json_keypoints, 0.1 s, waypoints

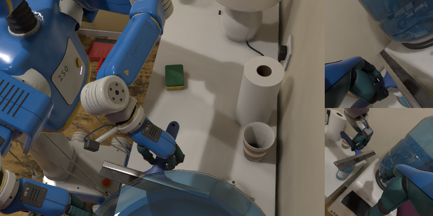R 288 -437 345, 0 0 -100, 100 0 0, 96, tips 15 -12 123, 21 106 124, 4 106 125. L 445 -272 280, 0 0 -100, -99 16 0, 21, tips 15 -28 124, 21 -64 125, 3 -65 125. Camera 558 -618 1032, -15 54 -83, 98 18 -6
{"right": {"points": [287.9, -436.7, 465.2, 229.6, -436.7, 345.4, 345.6, -436.6, 345.1], "thumb": [15.0, -12.0, 123.1], "index": [21.2, 105.6, 124.2], "middle": [4.0, 106.3, 125.3]}, "left": {"points": [445.3, -271.7, 399.8, 425.0, -268.4, 279.8, 465.4, -275.1, 279.8], "thumb": [15.2, -28.5, 124.1], "index": [20.8, -63.8, 125.3], "middle": [3.4, -65.1, 125.1]}}

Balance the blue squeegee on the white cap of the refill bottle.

{"right": {"points": [287.7, -436.3, 465.1, 229.6, -436.4, 345.2, 345.6, -436.3, 345.1]}, "left": {"points": [443.8, -276.6, 399.3, 431.3, -275.0, 279.2, 457.2, -279.2, 279.3], "thumb": [18.3, -53.3, 114.8], "index": [20.1, -46.2, 118.6], "middle": [3.9, -55.8, 121.5]}}
